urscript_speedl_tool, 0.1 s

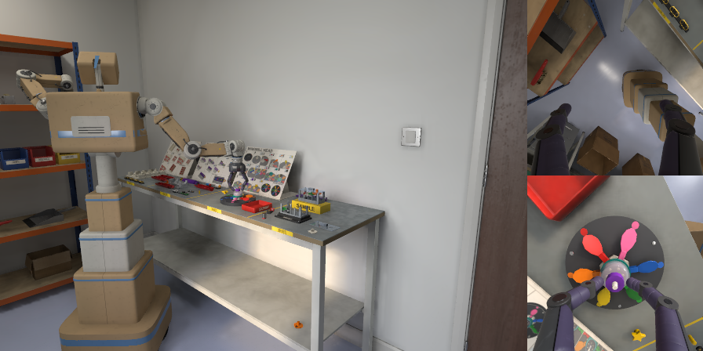R -147 426 1839, 0 100 0, -99 0 -11, 32, tips 0 -25 146, 0 24 146. L -1201 120 2139, 0 100 0, 100 0 1, 126, tips 0 75 146, 0 -74 147. Base. Camera 501, 0 19 98, 100 1 0

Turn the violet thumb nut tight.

speedl(in_tool([0.006, 0.007, -0.004, -0.03, 0.01, -2.09]), a=5) # right
rq_move(189) # right
set_thumb([0.000, 0.000, 0.000]) # right
set_index([0.000, 0.000, 0.000]) # right
speedl(in_tool([0.000, 0.000, 0.000, 0.00, 0.00, 0.00]), a=5) # left
rq_move(0) # left
set_thumb([0.000, 0.000, 0.000]) # left
set_index([0.000, 0.000, 0.000]) # left
set_base([0.000, 0.000, 0.00])
